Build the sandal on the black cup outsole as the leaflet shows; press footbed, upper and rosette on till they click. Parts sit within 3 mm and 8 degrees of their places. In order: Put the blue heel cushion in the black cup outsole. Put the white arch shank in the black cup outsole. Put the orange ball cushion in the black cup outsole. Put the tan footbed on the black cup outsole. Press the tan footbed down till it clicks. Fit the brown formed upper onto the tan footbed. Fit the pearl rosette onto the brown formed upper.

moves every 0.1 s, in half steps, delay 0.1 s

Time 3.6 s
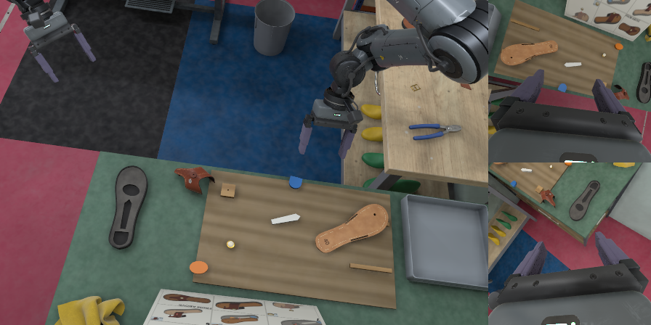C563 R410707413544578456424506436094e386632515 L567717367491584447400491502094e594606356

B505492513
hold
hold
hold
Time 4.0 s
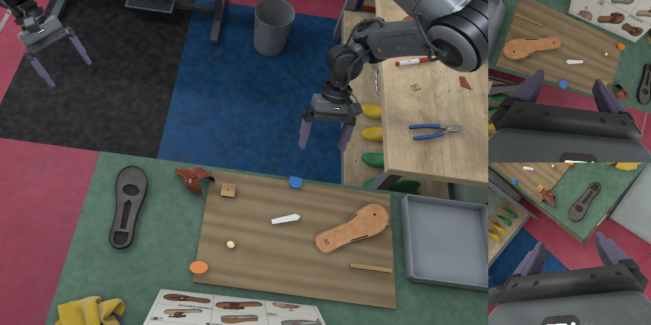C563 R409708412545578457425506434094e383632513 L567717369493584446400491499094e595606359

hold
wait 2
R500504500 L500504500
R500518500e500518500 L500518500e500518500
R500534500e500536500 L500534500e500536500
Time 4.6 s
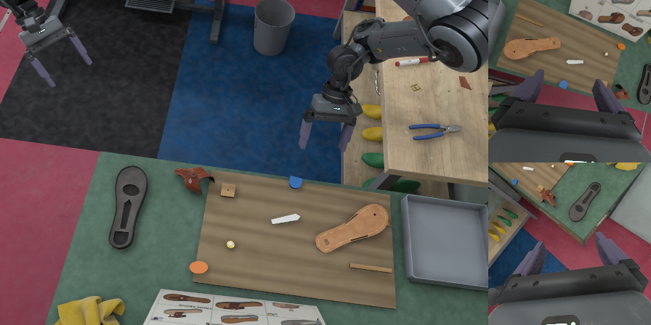C563 R409708412545578456425506434094e383634513 L567717369493584446400491499094e595607359

R501544502e500544500 L500542500e500544500
R500540500e500540500 L500540500e500540500
R500532500e498534501 L500534500e499534498
R500516500e498520501 L500518500
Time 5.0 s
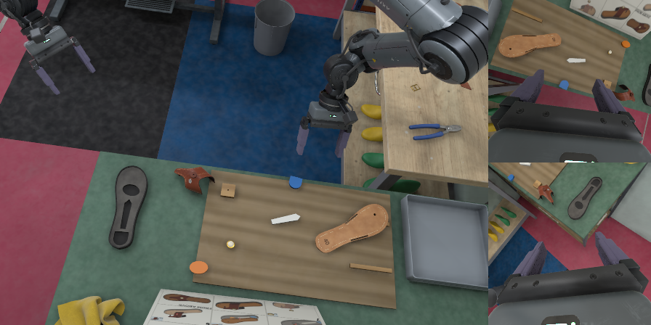C563 R409717412545578457425506434094e383643513 L567726369493584446400491499094e595616359

L500504500
R499500498
hold
hold
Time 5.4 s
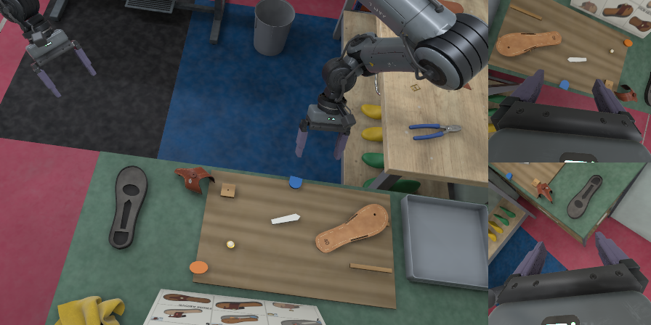C563 R409718412545578457425506434094e383644513 L567728369493584446400491499094e595617359

L496500500499506498474
L490502502499512496500
L483514505497520493500
L479530506496528491500
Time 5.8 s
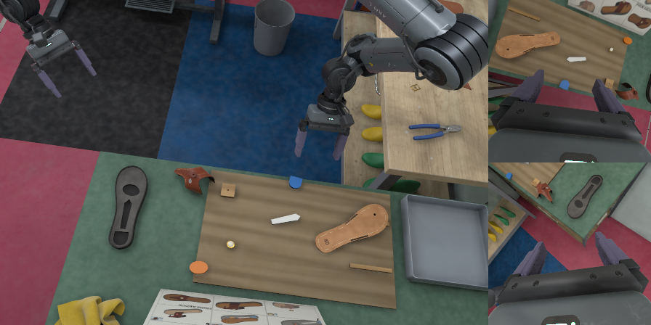C563 R409719412545578457425506434094e383644513 L566728369491584446400493506094e595619360

L481560506495526493500
L488586503496518495500
L494598502499512496500
L497600499499508498500
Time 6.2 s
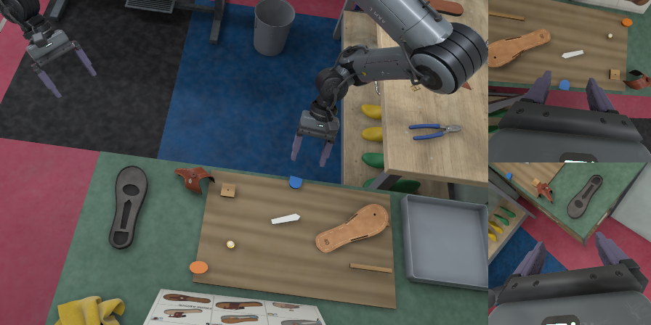C563 R409719412545578457425506434094e383644513 L562743370486583445403499523068e599632367

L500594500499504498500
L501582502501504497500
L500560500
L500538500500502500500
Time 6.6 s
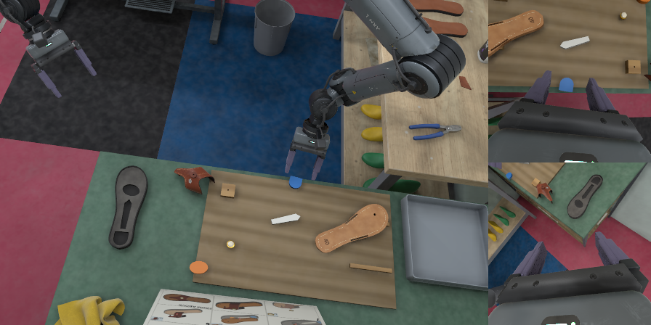C563 R409719412545578457425506434094e383644513 L562763370485583446404500527068e600644374

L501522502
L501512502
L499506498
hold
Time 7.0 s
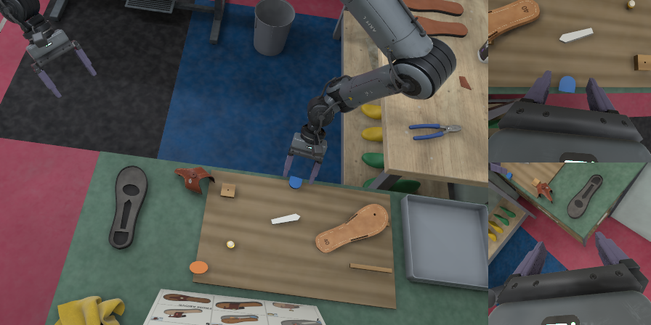C563 R409719412545578457425506434094e383644513 L562767371485583446404500527068e600647376

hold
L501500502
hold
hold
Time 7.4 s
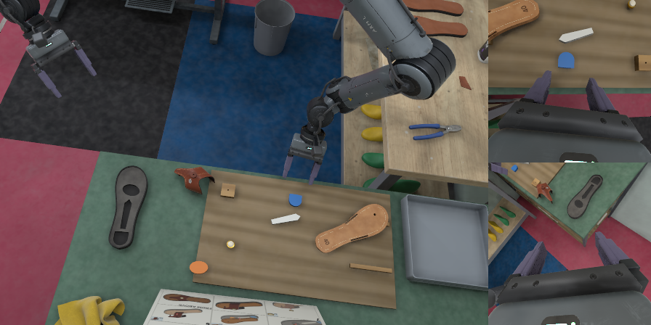C563 R409719412545578457425506434094e383644513 L562767370485583446404500527068e599647376

L501488497
L501478491499498498500
L499480464500492500500
L495490438500486500500
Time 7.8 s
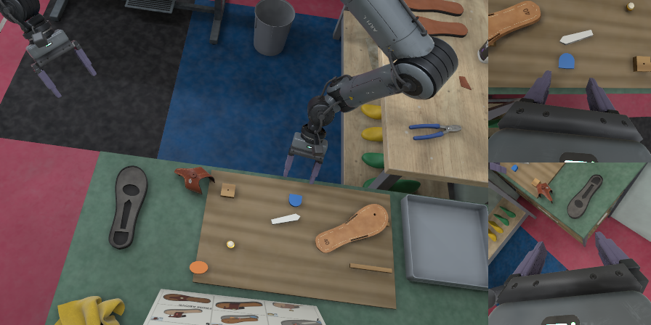C563 R409719412545578457425506434094e383644513 L562765369486583446403501526068e599643373

L495502433498486501500
L498510451500490500500
L499514475500494500500
L498512490
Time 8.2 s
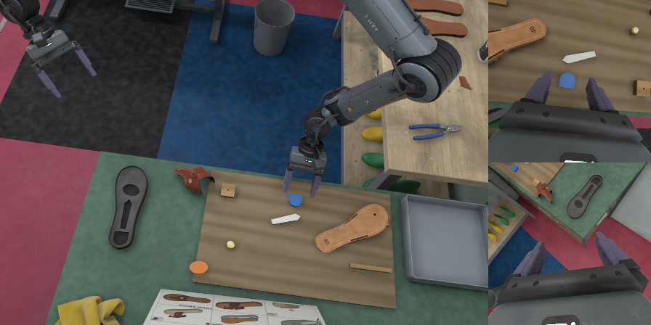C563 R409719412545578457425506434094e383644514 L561765357491582444401500517068e598642370

L500510500
L500506500
hold
hold
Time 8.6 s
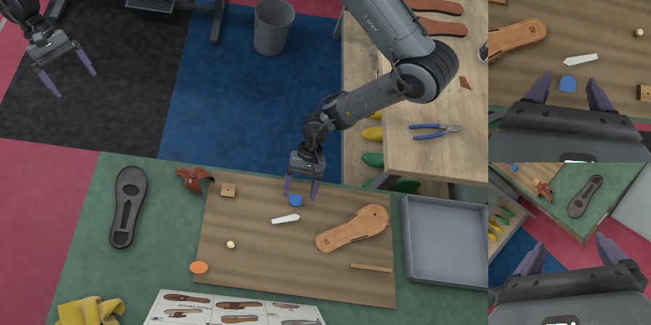C563 R409719412545578457425506434094e383644513 L561767356491582444401500516068e597643371

L500500500
hold
L500502500500500500490
L500510500
L500520500
L500526500
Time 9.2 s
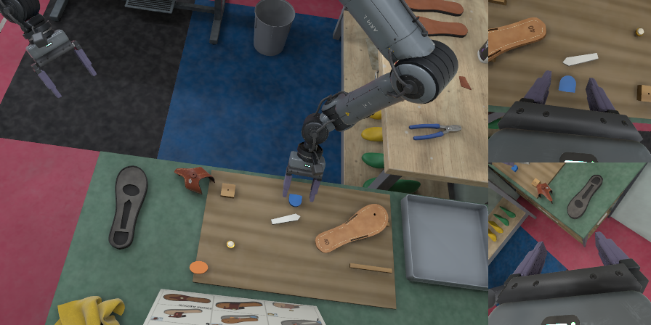C563 R409719412545578457425506434094e383644513 L561769356491582444401500516068e597645372

L500528500
L500526500
L500520500
L500512500
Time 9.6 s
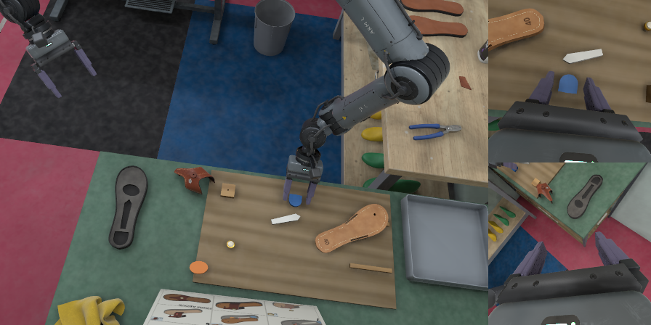C563 R409719412545578457425506434094e383644513 L561775356491582444401500516058e597649375

hold
hold
L500498500500500500460
L501500502500500500460
L501500502500500500460
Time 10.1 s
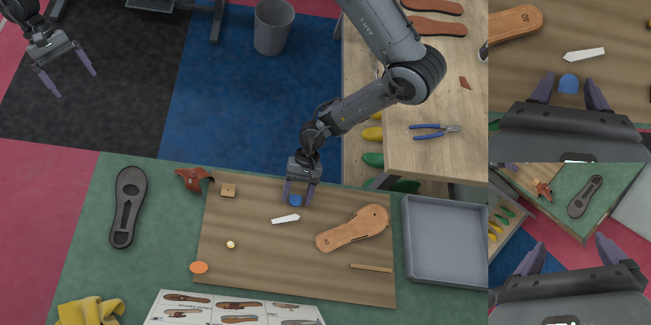C563 R409719412545578457425506434094e383644513 L561775356491582444401500516058e597650375

L500500500500500500460
L500500500500500500462
hold
L500498500
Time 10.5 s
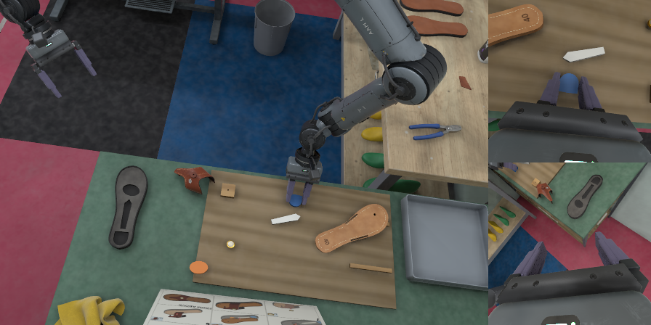C563 R409719412545578457425506434094e383644513 L561775356491582444401500516037e597650375

L500486500
L500474500
L501468497
L500470500
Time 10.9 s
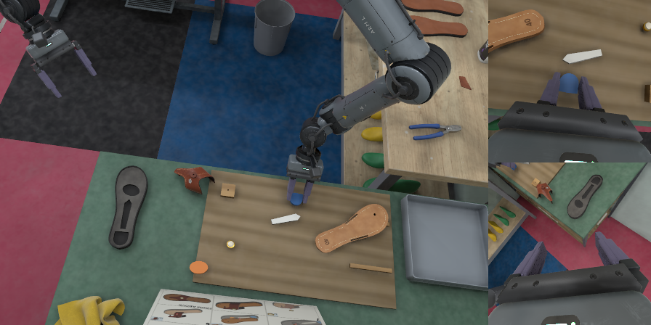C563 R409719412545578457425506434094e383644513 L561771356491582444401500516037e597646373

L500482500
hold
hold
L499486498
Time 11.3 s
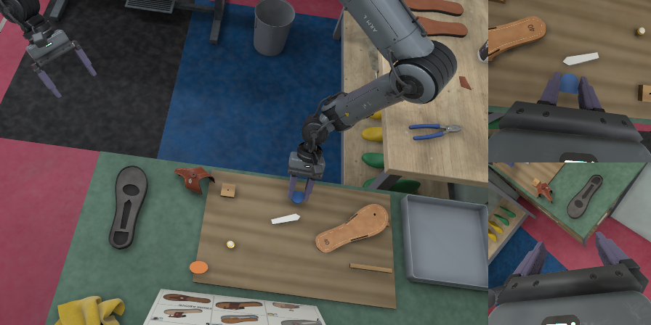C563 R409719412545578457425506434094e383644513 L561768356491582444401500516037e597644372

L492472497
L468464491500498500500
L440466485
L414478478500498500500
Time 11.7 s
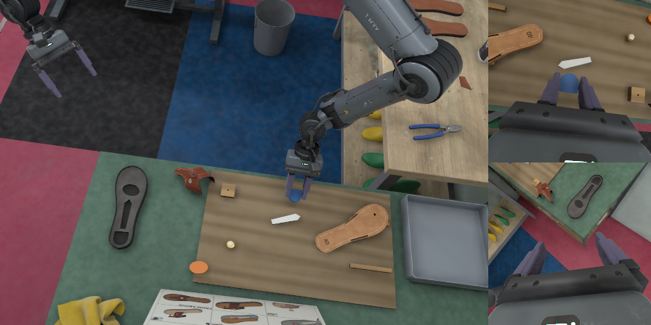C563 R409719412545578457425506434094e383644513 L555762354491582444401500515037e597640368

L399492473500498500500
L393500476
L393500476500498500500
L395500473
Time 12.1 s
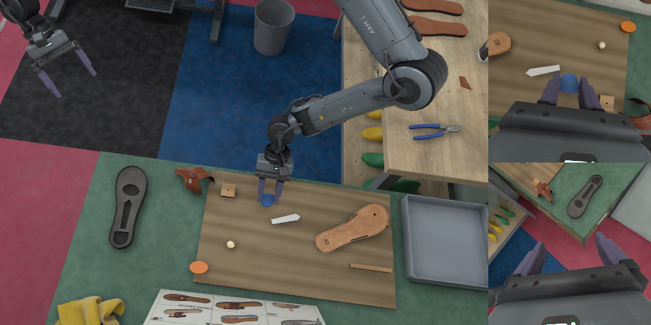C563 R409719412545578457425506434094e383644513 L532761349492582443401501514037e592648368

L395500473501498502500
L397500474501496502500
L397500474
L395500473
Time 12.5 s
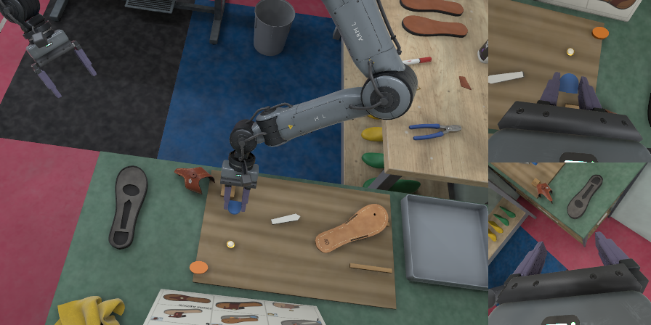C563 R409719412545578457425506434094e383644513 L509761343493582443401500512037e583660371

L395498473500498500500
L395498475
L395500475500498500500
L395500475
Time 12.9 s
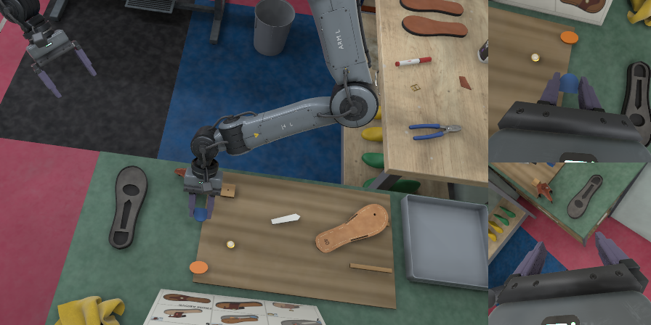C563 R409719412545578457425506434094e383644513 L486761337494582443401500511037e568672373

L395500475500498500500
L395500475
L395498475501498502500
L395498475501498502500
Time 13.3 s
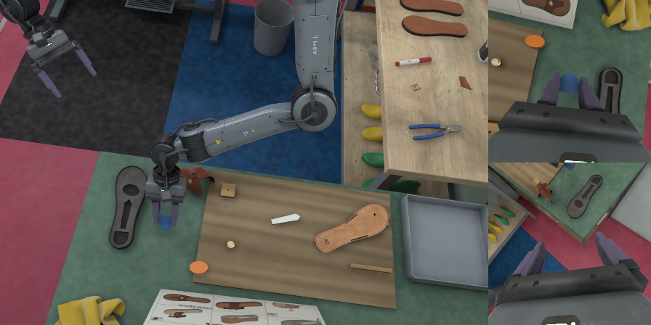C563 R409719412545578457425506434094e383644513 L462761332495582443400500509037e548679374

L395502475500498500500
L400512475500498500500
L409522478
L440538485500498500500
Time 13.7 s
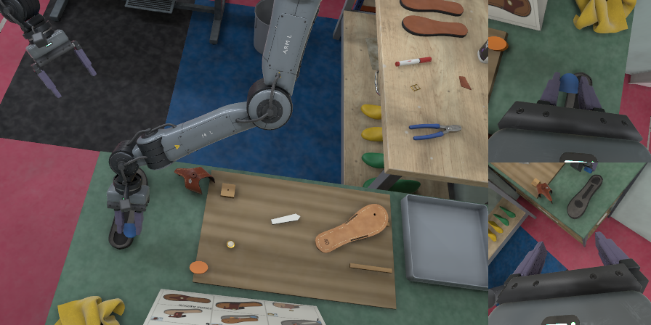C563 R409719412545578457425506434094e383644513 L443763327496582443400500508037e529680376

L471546492
L493540499
L500524500
L502512499
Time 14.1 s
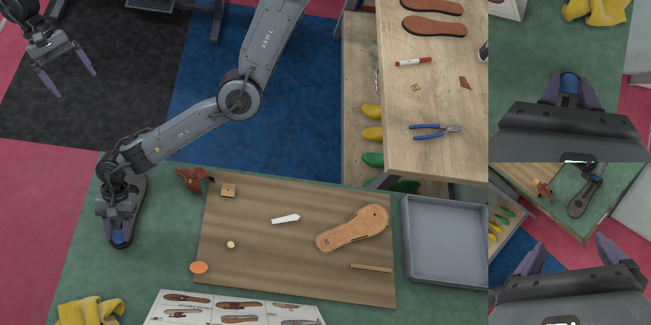C563 R409719412545578457425506434094e383644513 L436771325496582443400500507037e512678380

L502508499
hold
hold
hold
hold
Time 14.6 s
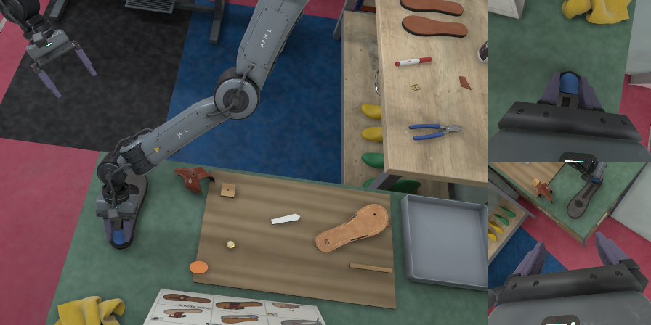C563 R409719412545578457425506434094e383644513 L437772325496582443400500507037e511678381

L499504503
L499510503
L497510503
L498506501
L500504500
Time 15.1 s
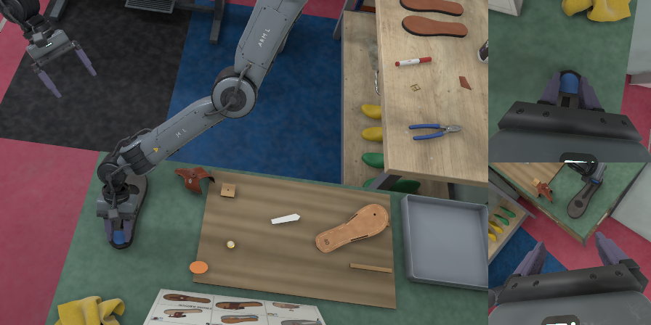C563 R409719412545578457425506434094e383644513 L436774326496582443400500507037e509678382

hold
L500502500
L500502500
hold
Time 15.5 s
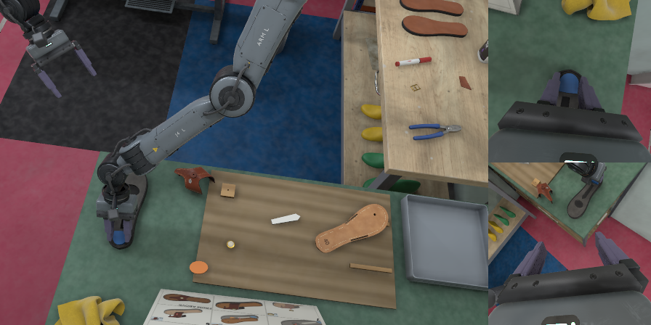C563 R409719412545578457425506434094e383644513 L436775326496582443400500507037e509678382

hold
L500498500
L500496500
hold
hold
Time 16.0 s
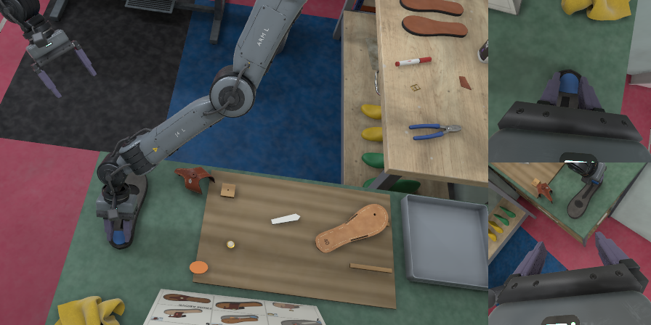C563 R409719412545578457425506434094e383644513 L436774326496582443400500507037e509678382

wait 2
L500502500
hold
L500502500
hold
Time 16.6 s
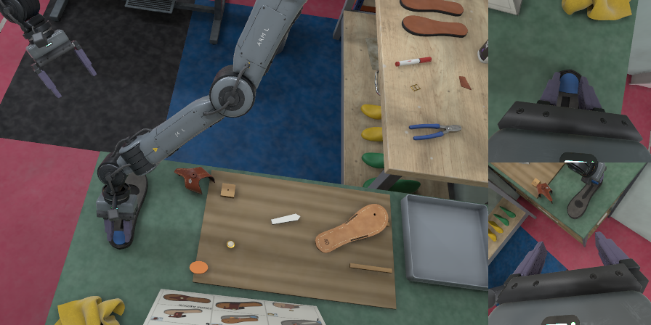C563 R409719412545578457425506434094e383644513 L436774326496582443400500507037e509678382

hold
hold
L500498500
L500496500
hold
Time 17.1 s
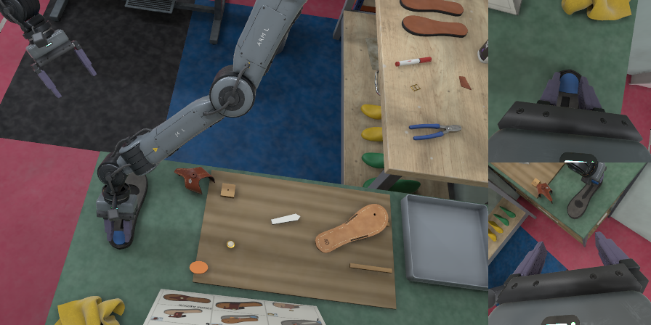C563 R409719412545578457425506434094e383644513 L436774326496582443400500507037e509678382

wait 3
L500502500
hold
L498502501
hold
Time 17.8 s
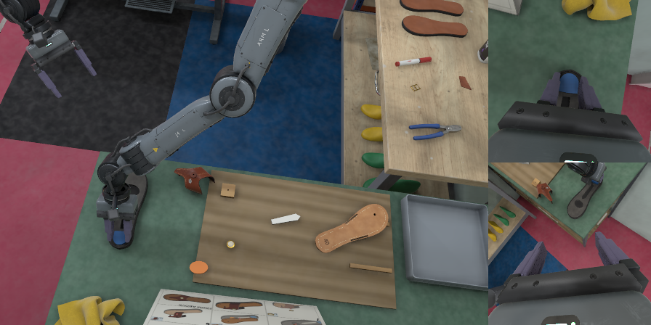C563 R409719412545578457425506434094e383644513 L436774326496582443400500507037e509678382

hold
hold
L501500502500500500514
L501500502500500500510
hold
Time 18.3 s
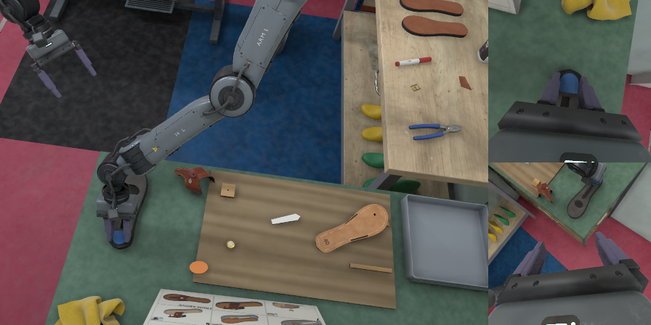C563 R409719412545578457425506434094e383644513 L436775326496582443400500507037e509678382

hold
hold
hold
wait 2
L499488498500504500500
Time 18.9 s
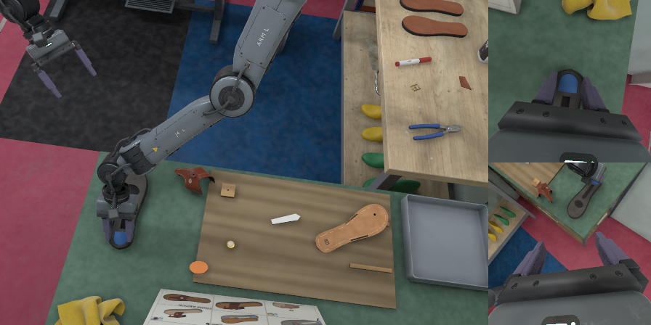C563 R409719412545578457425506434094e383644513 L436775326496582443400500507047e509678382

L502472499500508500504e536506488
L511450500500514500500
L525436503500522500500
L555446504500528500500
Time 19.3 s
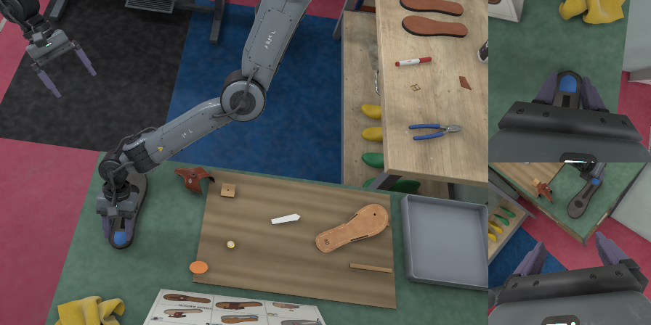C563 R409719412545578457425506434094e383643513 L438766326491582444401500515050e523679376

L583468508500532500497
L598486513500532500500
L600496514500530500500
L600500512500528500500
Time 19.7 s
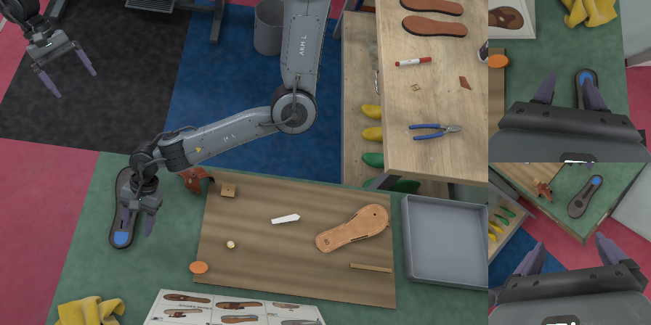C563 R409719412545578457425506434094e383643513 L456760328479582447407500537048e551675370

L600502512500528500500
L600502514500530500500e597444483
L601502516500530500500
L600502514500528500500
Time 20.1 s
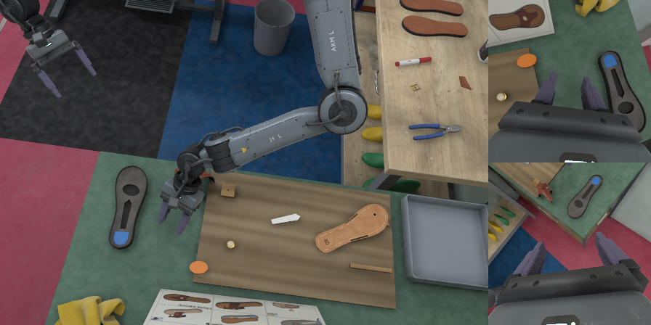C563 R409719412545578457425506434094e383643513 L475760331469582452416501554048e568666366

L600500512500528500500
L600500514500528500500
L600502514500528500500
L601502516500528500500
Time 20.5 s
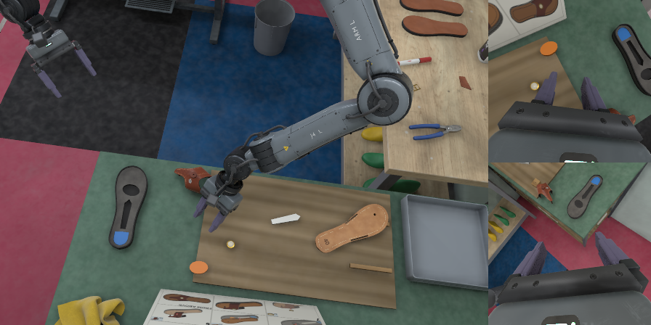C563 R409719412545578457425506434094e383643513 L500760334459582460432501573048e585647362

L600500514500528500500
L602500513500528500500
L602500513500528500500
L601502516500528500500
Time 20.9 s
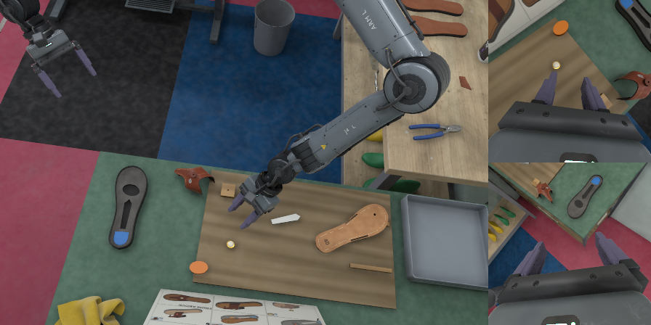C563 R409719412545578457425506434094e383643513 L522760337451582470449501586048e591634360

L601502516500528500500
L600504514500528500500
L591508513500528500500
L565522511500522500500
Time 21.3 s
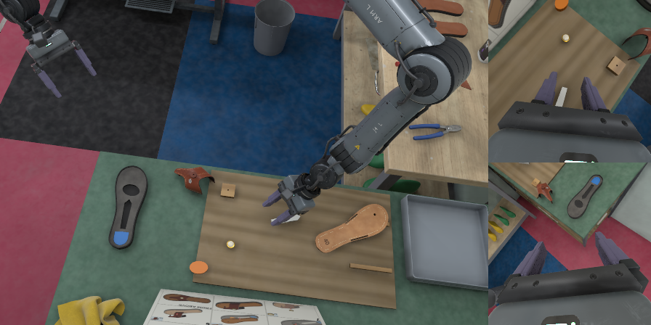C563 R409719412545578457425506434094e383643513 L545761340446582481468501595048e593629360

L535534507500516500500
L512532504500510500500
L504520500
L502510499
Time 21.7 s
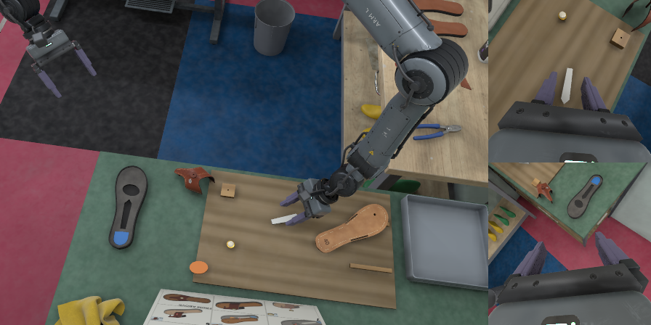C563 R409719412545578457425506434094e383643513 L551766342444582487479501598048e594633362

L500506500499500498500
hold
hold
hold
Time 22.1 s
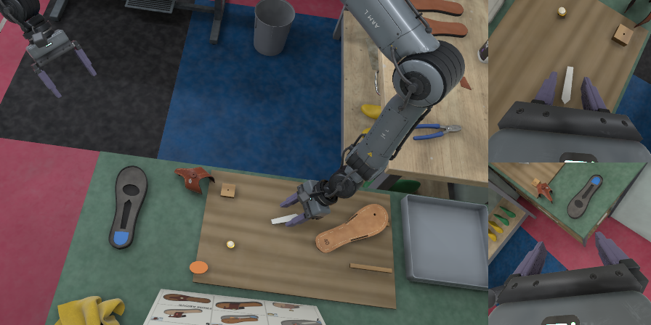C563 R409719412545578457425506434094e383643513 L552768342445582487479501598048e594635363

L499510498501500502490
L500520500503502501500
L499526503
L500526500
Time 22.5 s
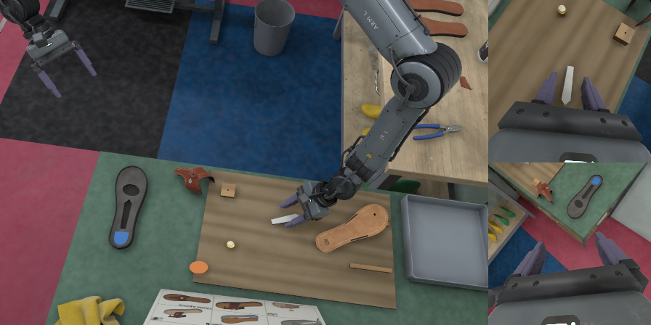C563 R409719412545578457425506434094e383643513 L551770342444582488480500598048e593639364

L500524500
L500520500
L500512500
hold
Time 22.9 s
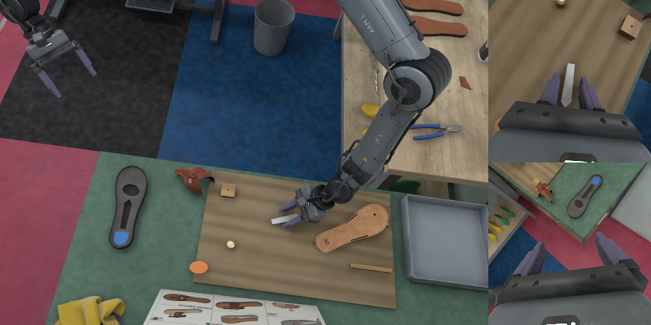C563 R409719412545578457425506434094e383643513 L551775342444582488480500598038e592643366

hold
L502500499500500500462
hold
L500500500
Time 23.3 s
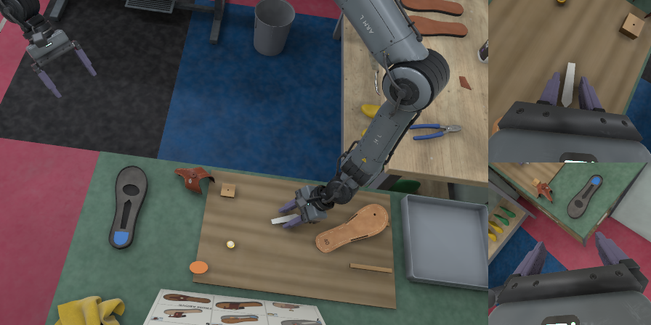C563 R409719412545578457425506434094e383643513 L552776342444582488480500598038e592643366

hold
hold
hold
L500496500
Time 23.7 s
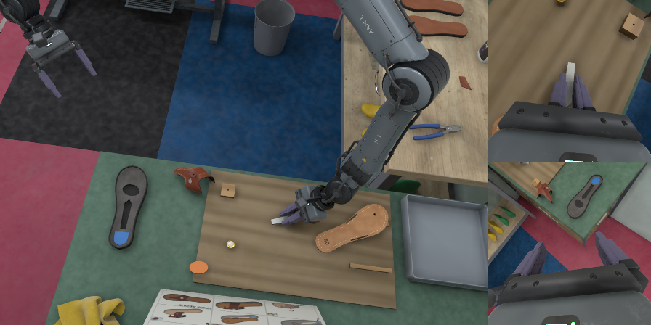C563 R409719412545578457425506434094e383643513 L552776342444582488480500598017e592643366

L500486500
L500474500
L499468498
L500470500
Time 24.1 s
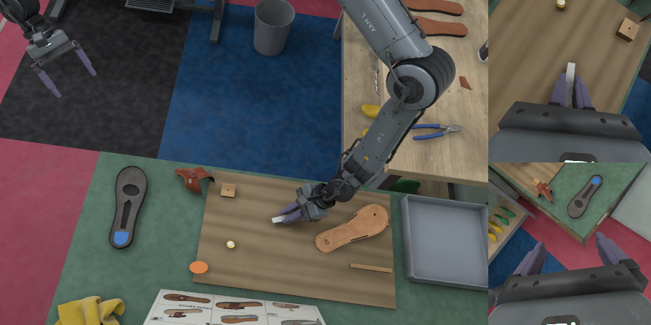C563 R409719412545578457425506434094e383643513 L551771342444582488480500598016e593638364

L500482500
hold
hold
hold
L500488500500498500500
